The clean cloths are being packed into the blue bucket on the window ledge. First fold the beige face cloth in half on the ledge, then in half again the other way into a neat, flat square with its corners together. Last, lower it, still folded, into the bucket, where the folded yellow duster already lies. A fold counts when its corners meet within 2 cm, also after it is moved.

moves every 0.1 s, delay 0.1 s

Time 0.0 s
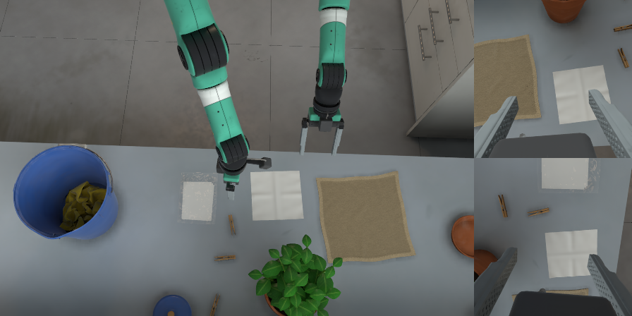C569 R499791343501600499513501599080e484679375 L559790365499588452400500501080e560702445

hold
B500503506
B500511519
B501522538
B501531555
B502537565
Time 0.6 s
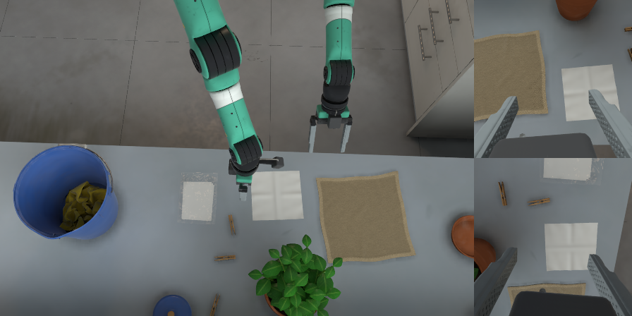C569 R510791342501600499506501600080e490679374 L569790368503588452400500494080e563702447

B502538567
B502535561
B502528549
B502517530
hold
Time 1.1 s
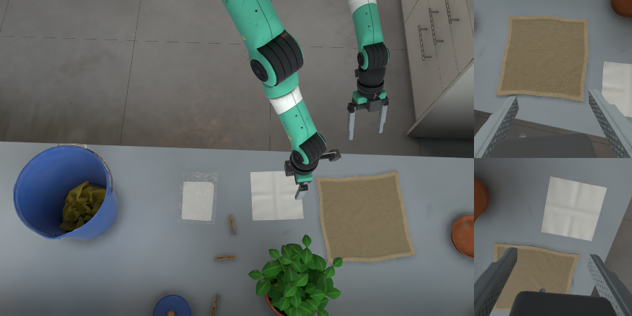C569 R544791344501600499486501599080e519679371 L596790381512588454403500474080e575702458

hold
hold
hold
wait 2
R501500500500499500500
R502501500499497500500
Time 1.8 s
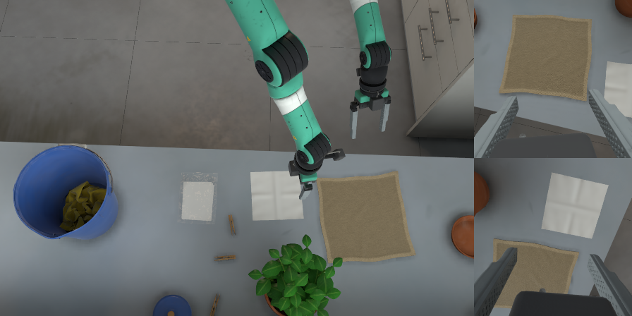C569 R545791344501600499485501599080e522679371 L597790381513588454404500473080e576702459

R506503500498492499500
R509505501497486498500
R514506502495480497500
R518506503493474497500e496517519
R522506505492468497500e494520525
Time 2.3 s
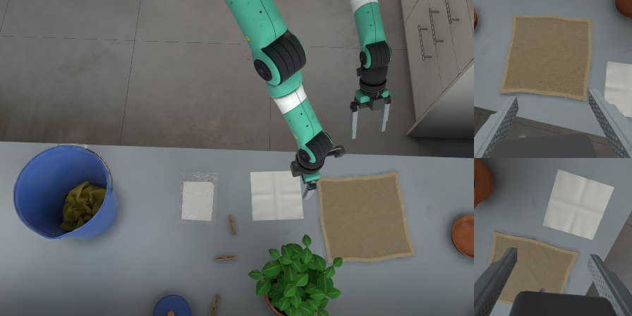C569 R547792344503600497474504597080e521682373 L597790381513588454404500473080e576702459

R525505507490463497500e489525530
R526504510488458497500e486527534
R527501513486454497500
R528497516484451497500
R527493520483448497500
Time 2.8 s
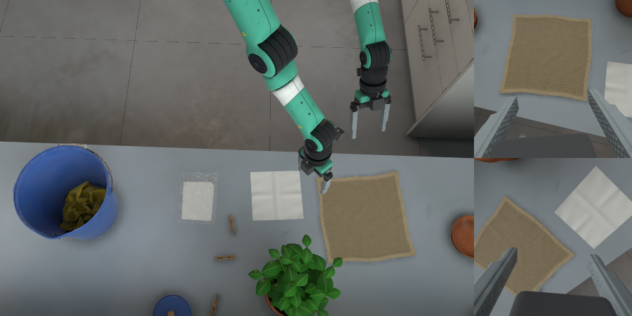C569 R556794347510599487434516573080e518690384 L597790381513588454404500473080e576702459

R525487523481447498500
R522482526479446499500
R520476529478446499500
R517471531477446500500
R513466532476448500500
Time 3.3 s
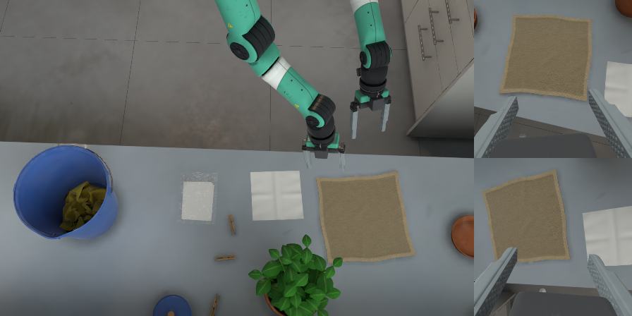C569 R565790355525594476405528510080e507700399 L597790381513588454404500473080e576702459

R509462533475450500500
R505459532475454500500
R502458531476457500500
R500458528477461501500
R499460526478465501500
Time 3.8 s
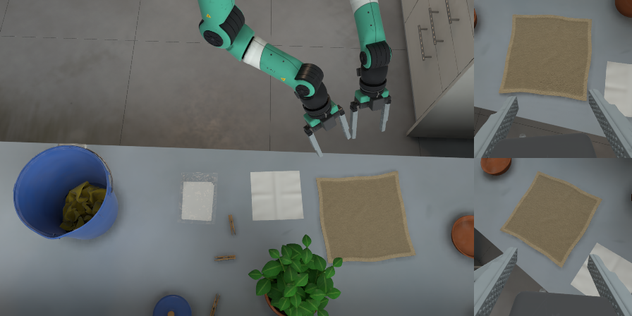C569 R569776367543585469420520444080e490704411 L597790381513588454404500473080e576702459

R498463523480470500500
R497467519483475500500
R496472515486481500500
R497479511490486500500
R498486507493491500500
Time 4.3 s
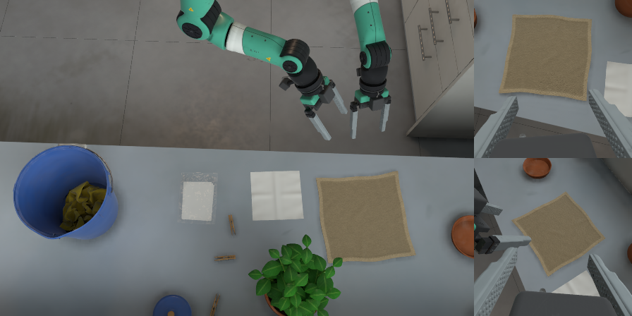C569 R568762375554578468448501415080e478704416 L597790381513588454404500473080e576702459

hold
R500496502
hold
hold
hold
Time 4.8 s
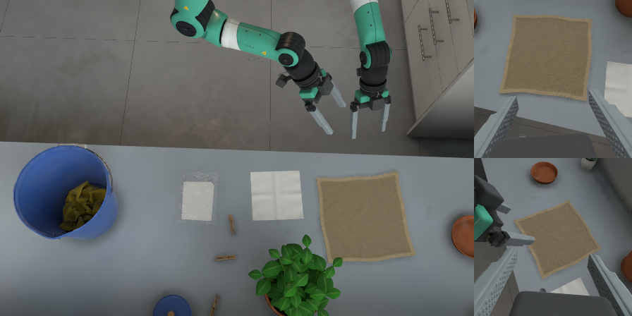C569 R567759377557576467455496411080e475704417 L597790381513588454404500473080e576702459

R500500500500500500497 L505496499499498500497
R500500500500500500490 L512492497498495500490
L524483495497491500500
R500500500500500500482 L534476494496487500492
L543469495495484499500
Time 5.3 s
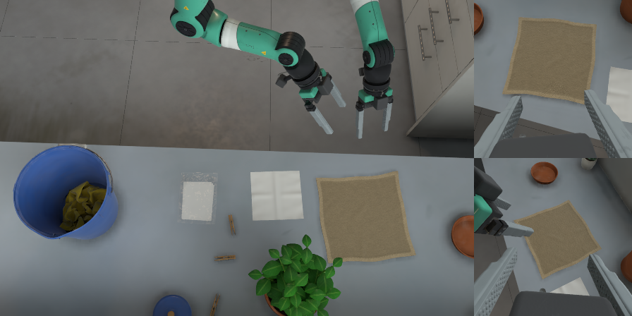C569 R567759377557576467455496411080e475704417 L601787380515587453405499468063e575702459

R500501500501500500476 L549466498494483499493
L551464501493482498500
R500501500501500500493 L552462505493482497493
R500500500 L552462509493482496500
R500500500500500500493 L551461512494483496493
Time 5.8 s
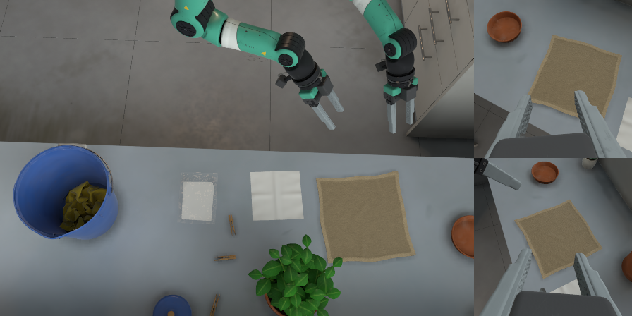C569 R567759377557576468455497411048e475704417 L618775380527583451414497449048e569702457

L549462515494484496500
L545464517495485496500
L537470516495488496500
L527477513497491497500
L516486509498494498500
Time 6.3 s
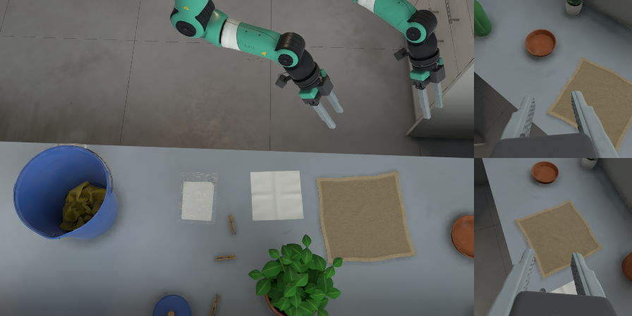C569 R567759377557576468455497411041e475704417 L635761386540578451425496434041e565702454

R500500500500500500497 L508493505499497499497
L504497502
hold
hold
hold
hold
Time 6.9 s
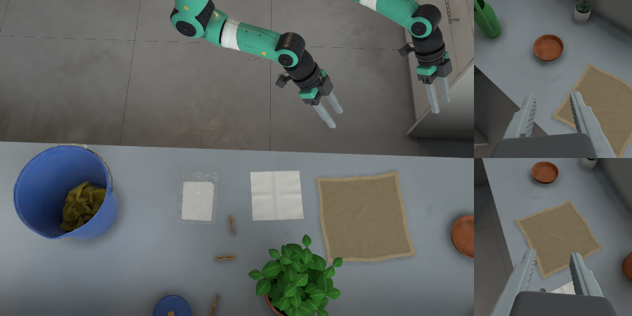C569 R567759377557576468455497411038e475704417 L638759387542576451428496431038e564702452

hold
R500501500 L500501500
R500503500e499503500 L500503500e500503501
R500507500e499507500 L500507500e500507501
R500511500e499512500 L500511500e500512501
R500515500e499516500 L500516500e500516501
R500520500e499521500 L500520500e500520501
R500525500e499525500 L500525500e500525501
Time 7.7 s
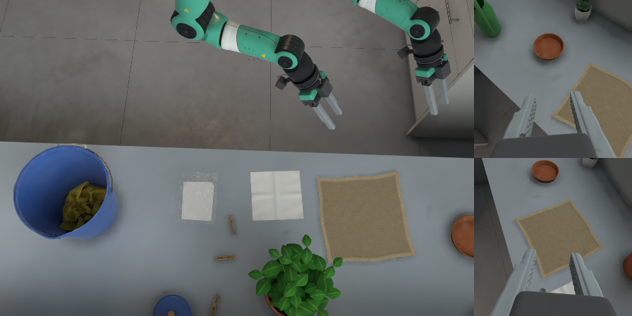C569 R567762377557576468455497411038e475707417 L638762387542576452428496431038e564704452

R500529500e500528500 L500529500e500528501
R500533500e500530500 L500533500e500530500
R500536500e500530500 L500536500e501531500
R500535500e500530500 L500535500e501531500
R500533500e500530500 L500533500e500530500
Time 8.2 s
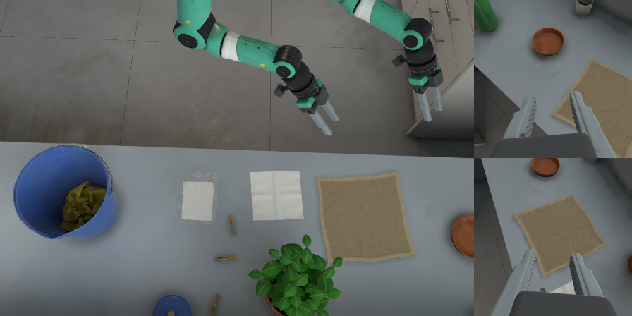C569 R567773377557576468455497411038e475716417 L638772387542576451428496431038e564714452

R500530500e500530500 L500530500e500530501
R500530500e500530500 L500529500e500530501
R500530500e500530500 L500530500e500530501
R500531500e500530500 L500531500e500530501
R500530500e499530500 L500530500e500530501
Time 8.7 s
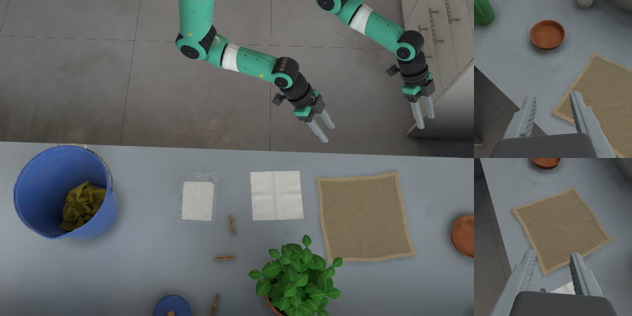C569 R567784377557576468455497411038e475728417 L638784387542576451428496431038e564725452

R500530500e500530500 L500530500e500530501
R500529500e499530500 L500529500e500530501
R500529500e499530500 L500529500e500530501
R500530500e500530500 L500531500e500530501
R500530500e500530500 L500531500e500530500
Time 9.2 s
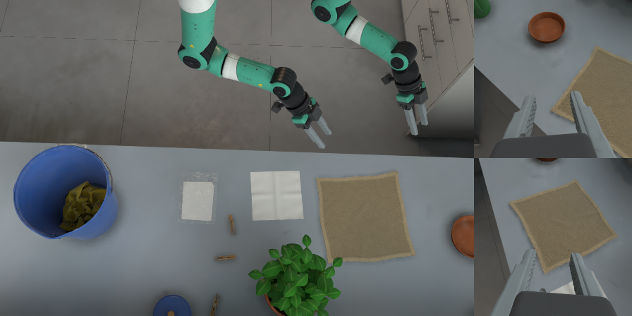C569 R567796377557576468455497411038e475739417 L638795387542576451428496431038e564736452

R500530500e500530500 L500530500e500530500
R500530500e499530500 L500529500e500530501
R500529500e499530500 L500529500e500530501
R500529500e499530500 L500529500e500530501
R500531500e500530500 L500531500e500530500
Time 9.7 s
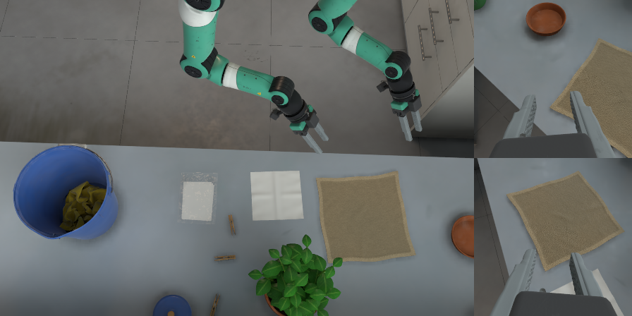C569 R567807377557576468455497411038e475750417 L638807387542576451428496431038e564748452

R500531500e500530500 L500531500e500530500
R500531500e500530500 L500530500e500530500
R500529500e499530500 L500529500e500530501
R500530500e499530500 L500530500e500530501
R500530500e499530500 L500530500e500530501
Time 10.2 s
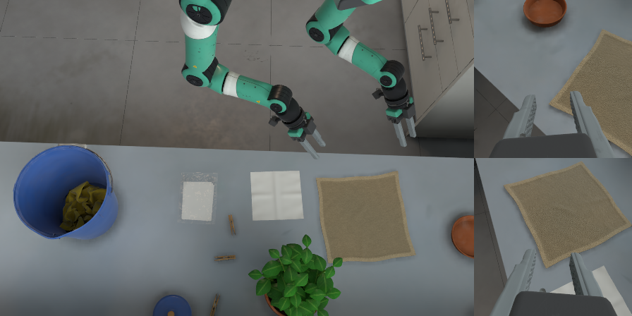C569 R567818377557576468455497411038e475761417 L638818387542576451428496431038e564759452

R500531500e500530500 L500531500e500530500
R500530500e500530500 L500529500e500530501
R500530500e500530500 L500530500e500530500
R500530500e499530500 L500530500e500530501
R500530500e499530500 L500530500e500530501
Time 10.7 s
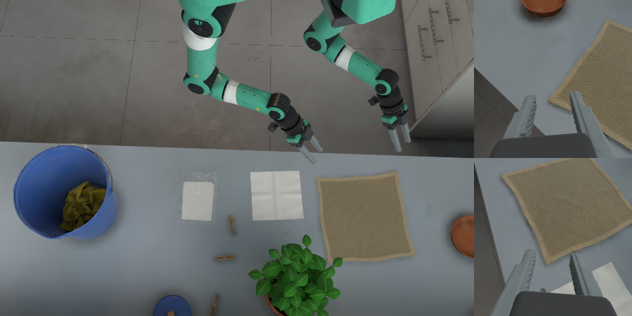C569 R567829377557576468455497411038e475772417 L638829387542576451428496431038e564770452

R500529500e499530500 L500530500e500530501
R500530500e499530500 L500530500e500530500
R500529500e499530500 L500529500e500530501
R500530500e500530500 L500530500e500530500
R500529500e499530500 L500529500e500530501
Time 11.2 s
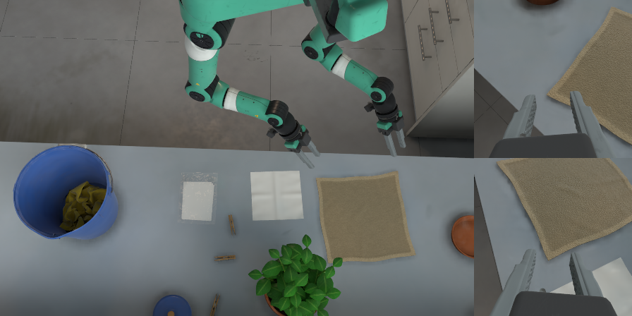C569 R567840377557576468455497411038e475783417 L638840387542576451428496431038e564781452

R500530500e500530500 L500530500e500530500
R500530500e499530500 L500530500e500530501
R500529500e499530500 L500529500e500530501
R500527500e499530500 L500527500e500530501
R500523500e499530500 L500524500e499530501
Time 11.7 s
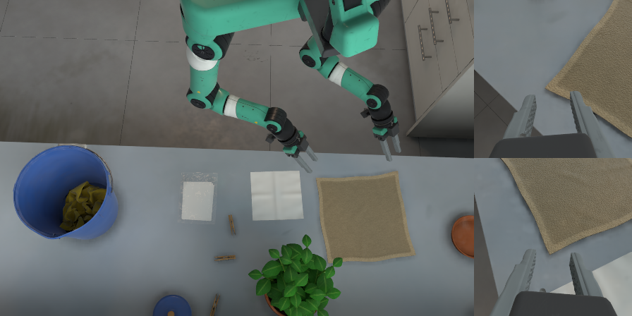C569 R567851377557576468455497411038e475795417 L638851387542576451428496431038e564792452

R500519500e499525500 L500520500e499525501
R500515500e499519500 L500515500e500518501
R500510500e499511500 L500510500e500511501
hold
R500503500 L500503500
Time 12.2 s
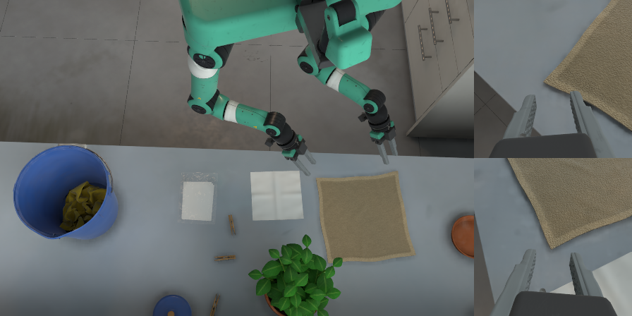C569 R567858377557576468455497411038e475803417 L638858387542576451428496431038e564801453

hold
hold
hold
R503504499 L503503498
R507507498501499502500 L506507495501499501500
R515514495502499503500 L512514491502499502500
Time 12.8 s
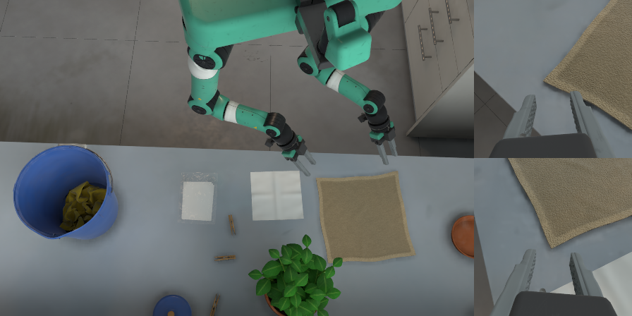C569 R567859377557576468455497411038e475804417 L638859387542577452428496431038e564802452

R522519493502499505500 L517519486503499503500
R525523491502499506500 L520523484504499503500
R525524491502499506500 L520524484504499503500
R521522493502499505500 L516522487503499503500
R515519495502500504500 L512519491503499503500
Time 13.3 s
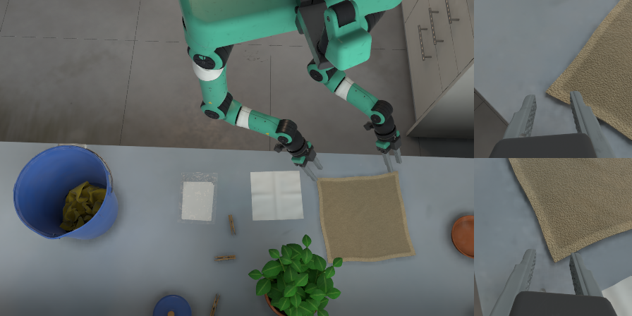C569 R575867375553580471456496410038e485805413 L645866382540580455429497430038e572804447

R510516496 L508516493
R507513497501500502500 L505514496502500502500
R504511498 L504511497
R503507499 L502508498
R502505500
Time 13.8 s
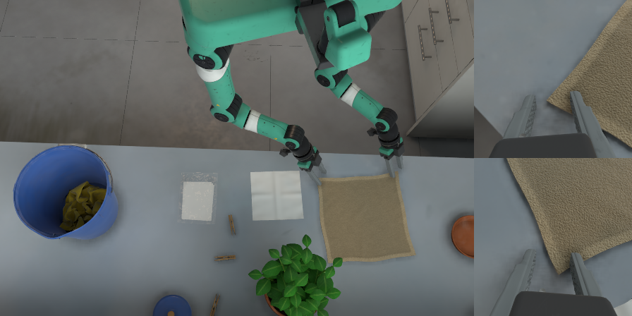C569 R579872373550582472456496410038e493804411 L648872380538582457429496429038e578804443

R500504500 L500504500501500501500
L500504500
hold
hold
hold
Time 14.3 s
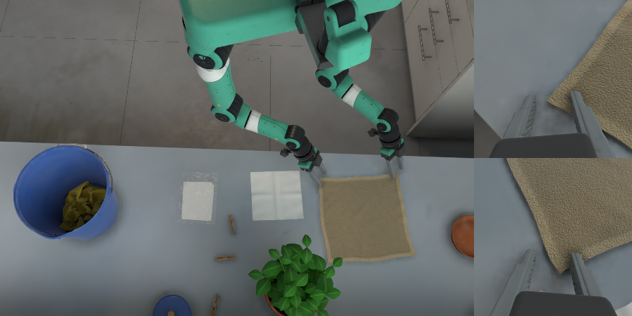C569 R579872373550582471456495410038e493804410 L648872379538582457429496429038e578804442

R499504499501500501495 L499504500500500500495
R498504498501500501488 L498504499500500500488
R498505497500501501500 L496504497500501501500
R496505497500501501492 L495505498500501501487
R496505495499502501500 L494505497500502501500
R495505495499502502492 L494505497500502502492
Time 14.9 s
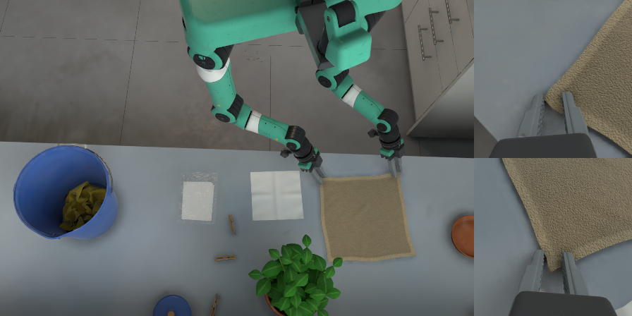C569 R579872372550582471456495410018e494804410 L647872378537582456429495430018e579805442

R494505493498502502500 L492505495499502502500
R494505494498502502495 L492505496499502503495
R493504494498501502495 L492504496499502502495
hold
R494503498 L495503500
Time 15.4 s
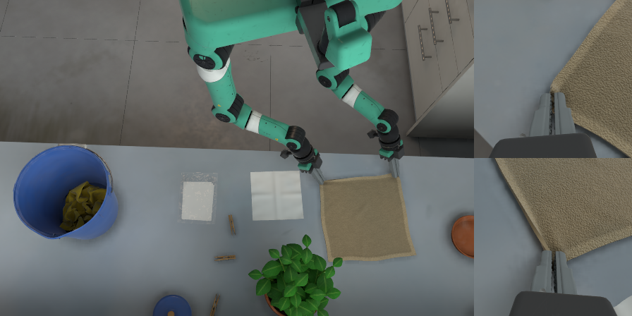C569 R579872370549581468454492411003e494804410 L646872377535581454427492432003e579805442

R495502499 L496502501501500501500
R495500502502499500500 L496499504502498500500
R496496507504497499500 L496496508503496498500
R495492517506493498500 L496492517505493496500
R496488527507490497500 L497488527505491494500
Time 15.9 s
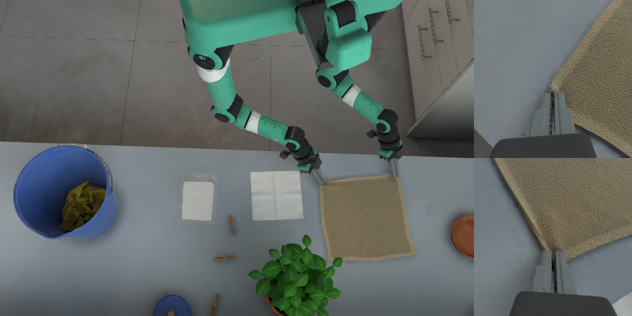C569 R578872370549581469455493411003e493804410 L645871377535582455428493431003e578805442

R496488538505487497500 L497488537504489495500
R497490544504486497500 L497490545503487497500
R496494550502485498500 L496494550502486498500
R496496551501485499500 L496496551501485499500
R496497551500485499500 L496497550500485499500
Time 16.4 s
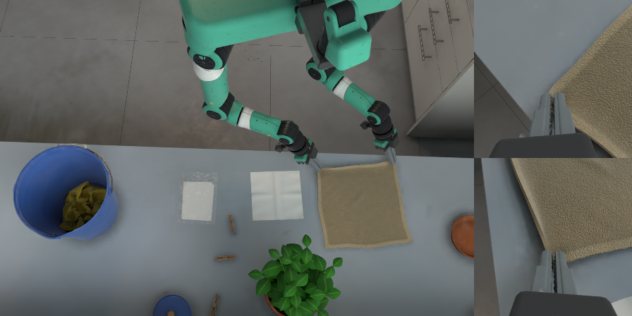C569 R576868383555581481468500405003e486805413 L644868390545582464438500422003e570803449

R496498548500486499500 L497498548500485500500
R496499540500488500500 L497498540500487500500
R497499530500491500500 L498499531501490500500
R498500519501494500500
L499500510
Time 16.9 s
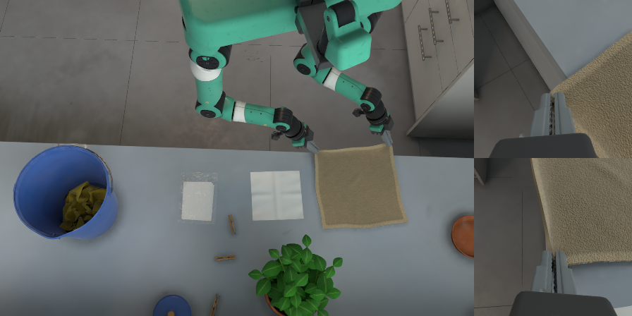C569 R575867399558581490485499401003e480804414 L642867406550582472452500412003e560801452

R500500504
hold
hold
hold
hold
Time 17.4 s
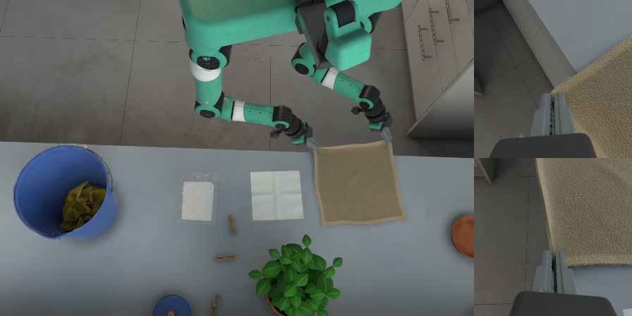C569 R574867402558581493487500401003e479804414 L642867409551582474455500411003e558800452

R500494497499501498500 L501495497499501499500
R501487493499502496500 L501487493498502497500
R501475484498505493500 L502475484497505495500
R501465476498507490500 L502465475496508493500
R502458466498510488500 L503458466495511491500
R502456459497512488500 L503456459494512490500
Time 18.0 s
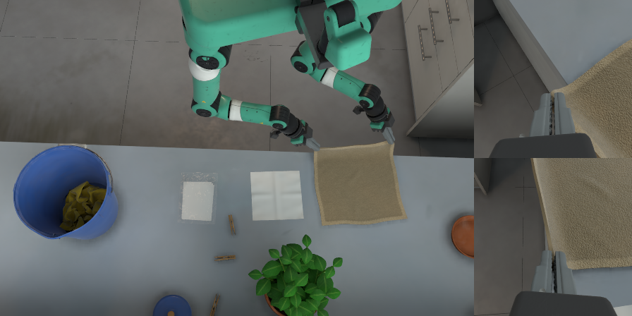C569 R575860397563577489483500401003e477804415 L643860404554579469450500413003e558800453

R503458453497514489500 L504458453493513490500
R503462449497515490500 L504462448492514491500
R503468446497515491500 L505468443493515492500
R503474444497515493500 L505474440493515493500
R503483443498515495500 L504483438495514494500
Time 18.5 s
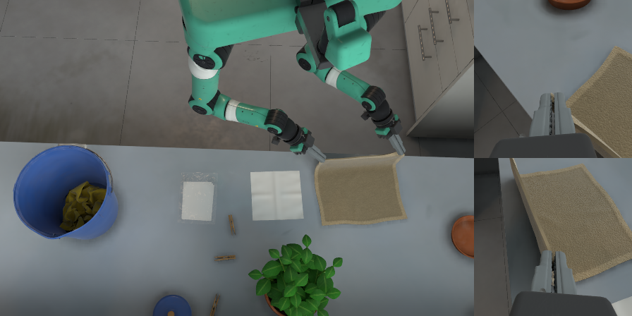C569 R576845380570567475466501406003e476804417 L644845386556569454436500423003e563801455

R503492443499515498500 L504492439496513496500
R503507444500514502500 L504506441499512499500
R503520446502513505500 L504520444502511502500
R503532449504512508500 L504532447506510505500
R502539451506511510500 L504539451508508507500
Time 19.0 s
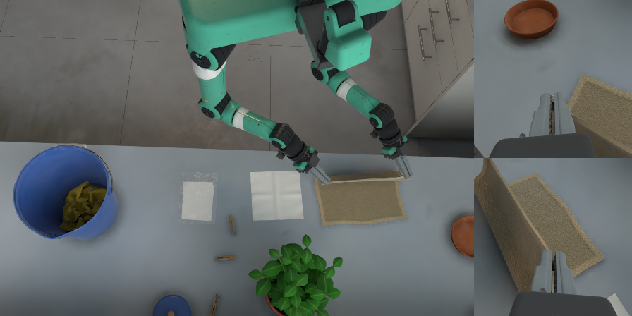C569 R577845359565567463450500413003e484805414 L646845364550566444425501434003e575804447

R502543454507510511500 L503542454510507508500
R502543457508509511500 L503543458511506509500
R501540462507508511500 L502540462511506508500
R501535466507507509500 L502536466510505508500
R501529470505505507500 L502529471508504506500
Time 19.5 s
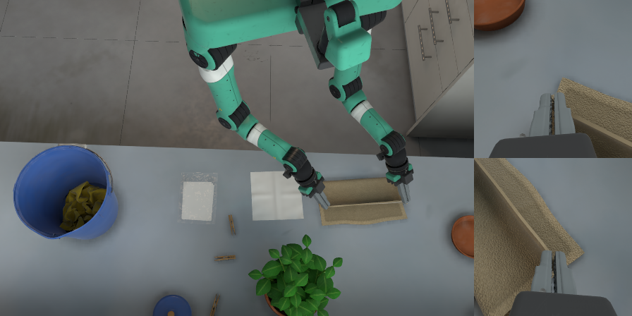C569 R579861343551578462440500420003e498803403 L647861348538577449419501441003e588804430

R501524475504505505500 L502524476505503504500
R500517481 L501517482503503502500
R500511487 L501512487
R499506492
hold
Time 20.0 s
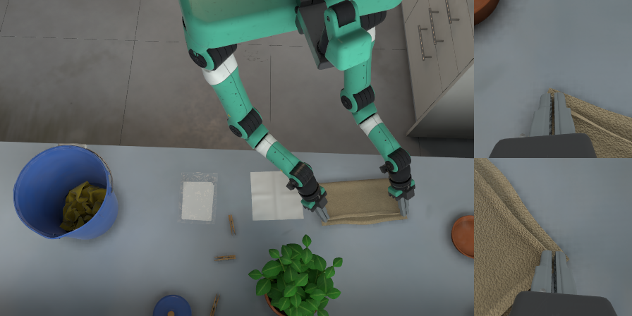C569 R579869335545582463436500423003e507799395 L648869340532582452417500444003e596800418

hold
hold
hold
R500499500500501500528 L500499500500500500527
R500498500 L500498500
L500497500
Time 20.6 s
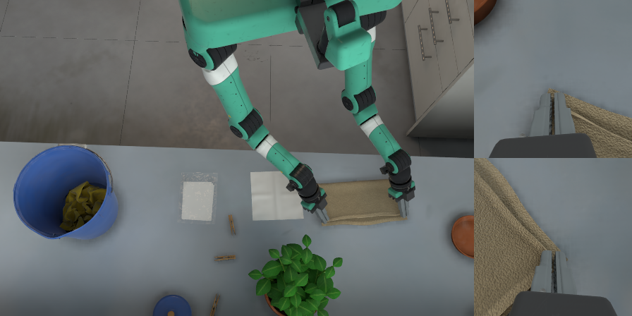C569 R579869334544582463436500423003e508798394 L648869339532582452417500445004e596799417

R500497500 L500497500
R501494500 L500495499
R500491499499500499500 L500491498499500500500
R500485498498500499500 L499484498498500499500
R497478499497500497503 L498478499496500498504
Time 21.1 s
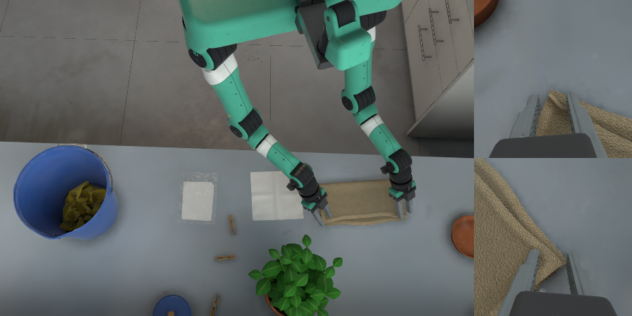C569 R579867334544582463435500424031e507799394 L648867339532582452417500444030e596800417

R492473504496500495500 L494473506494500496500
R485471512495500493508 L489471515492500495505
R477474521494500493500 L483474527492500494500
R471478528494500493500 L479478535493500495500
R472484527495500494500 L480484534494500496500
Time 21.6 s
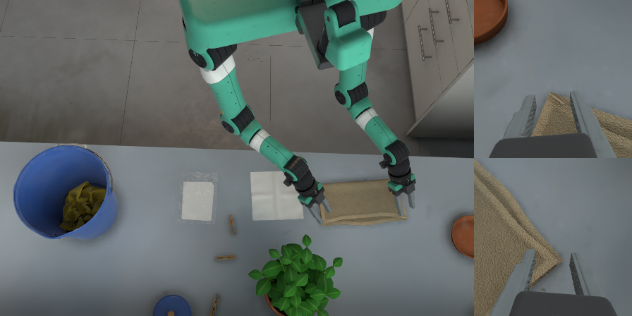C569 R576858336549577459435501424039e500802400 L646858342536577447417500444038e591803425

R477489522496500496500 L484489527
R486494514 L490494517
hold
L498498503
hold
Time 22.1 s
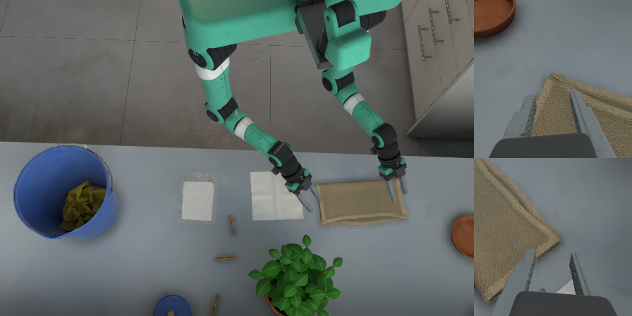C569 R568854343553572455435500424039e489804410 L640854351538572443417500445038e583805437

R499499500
hold
hold
hold
B500500505
B500500515
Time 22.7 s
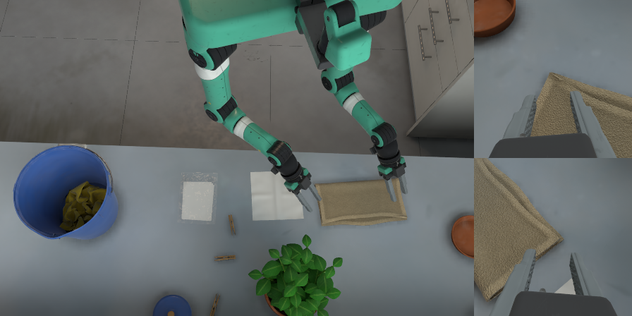C569 R567854344553572455435500424039e488804410 L640854352538572443417500444038e583805437

B500500528
B500500540
B500500550
B500500560
B500500568
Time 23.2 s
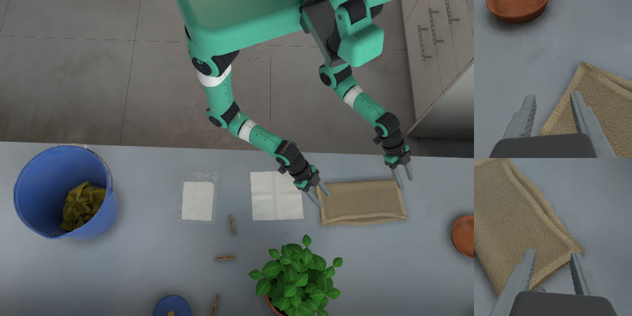C569 R577854348558572462445500416039e490804406 L648854365545572448424500435038e581805443

B500500575
B500500579
B500500583
B500500585
B500500586
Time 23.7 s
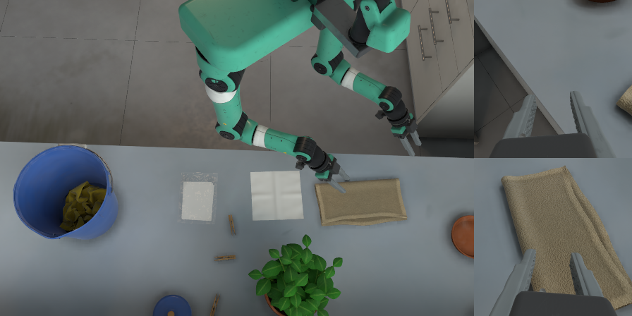C569 R597854363566572479470500405039e497804396 L660854398557572462444500417038e575805455

B500500584
B500500580
B501500575
B501500568
B500500560
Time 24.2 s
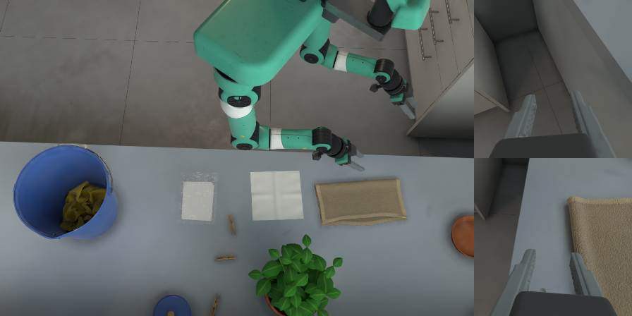C569 R612854383569572498497500400039e508804387 L663854435566572479470500405038e566805465

B500500551
B500500541
B500500529
B500500517
hold
